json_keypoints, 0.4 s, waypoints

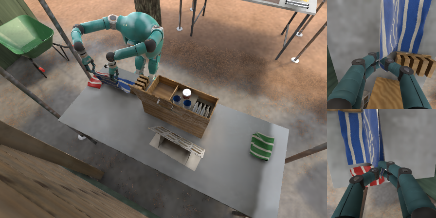R 578 -163 261, 13 23 -96, 99 -2 13, 0, tips 0 -2 144, 12 1 146, -12 3 147. L 577 64 253, 16 -6 -99, -99 2 -16, 0, tips 0 4 146, 12 -2 148, -12 -2 146. Base. Camera 1235 861 1382, -43 -23 -87, -42 91 -3
{"right": {"points": [562.3, -190.6, 376.2, 568.4, -162.6, 259.2, 588.3, -163.0, 261.9], "thumb": [0.0, -2.1, 143.9], "index": [11.5, 0.9, 145.6], "middle": [-11.5, 2.6, 147.1]}, "left": {"points": [558.3, 71.7, 371.7, 567.3, 64.4, 251.9, 587.0, 64.0, 255.0], "thumb": [0.0, 4.3, 145.5], "index": [11.5, -2.3, 147.5], "middle": [-11.5, -2.4, 146.3]}, "base": [0.0, 0.0, 0.000]}

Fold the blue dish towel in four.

{"right": {"points": [595.5, -191.4, 339.9, 602.0, -163.6, 222.9, 622.0, -164.0, 225.7], "thumb": [0.0, 23.5, 126.4], "index": [11.5, -20.3, 133.2], "middle": [-11.5, -20.4, 133.0]}, "left": {"points": [591.8, 71.6, 335.8, 601.1, 64.3, 216.0, 620.9, 63.9, 219.2], "thumb": [0.0, -24.3, 126.6], "index": [11.5, 21.7, 132.9], "middle": [-11.5, 19.5, 133.7]}, "base": [0.0, 0.1, 0.000]}
